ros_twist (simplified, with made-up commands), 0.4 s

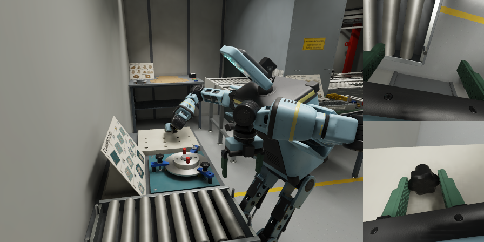R 383 -578 27, 0 -84 -54, -100 -1 1, 43. L 438 279 198, 0 0 -100, -97 23 0, 110. Base. Camera 886 806 622, -37 -86 -34, -92 40 -1

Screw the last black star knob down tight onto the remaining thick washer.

right_twist: {linear: {x: 0.009, y: 0.029, z: 0.136}, angular: {x: 0.38, y: 0.04, z: 0.63}}
right_gripper: {position: 0.029}
left_twist: {linear: {x: 0.000, y: 0.000, z: 0.000}, angular: {x: 0.00, y: 0.00, z: 0.00}}
left_gripper: {position: 0.110}
cmd_vel: {linear: {x: 0.000, y: 0.000}, angular: {z: 0.000}}
